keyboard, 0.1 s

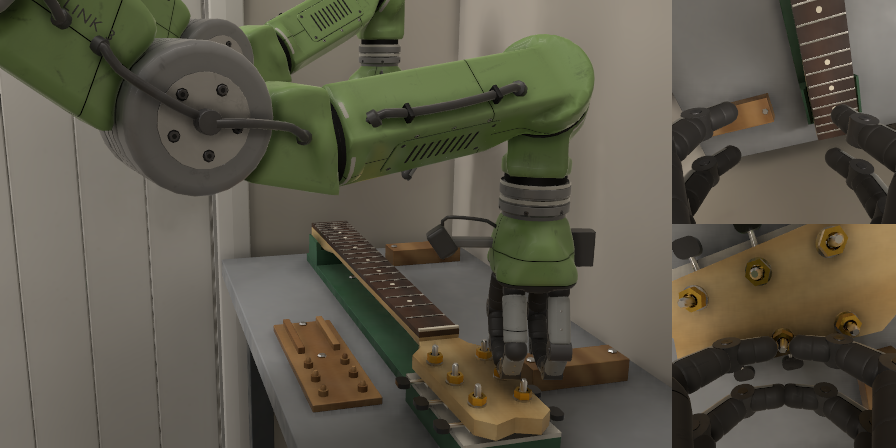R 169 308 670, 0 100 0, 4 0 100, 7, tips 18 -11 131, 18 12 132, -18 6 129, -18 -6 129. L 62 207 1162, 0 100 0, -100 0 3, 66, tips 19 41 146, 18 -41 146, -18 -41 146, -18 41 146. Base. Camera 1222, 0 24 97, 100 0 0

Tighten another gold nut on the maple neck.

R> x1 thumb 0 -2 0 index 0 2 0 middle 0 2 0 ring 0 -2 0
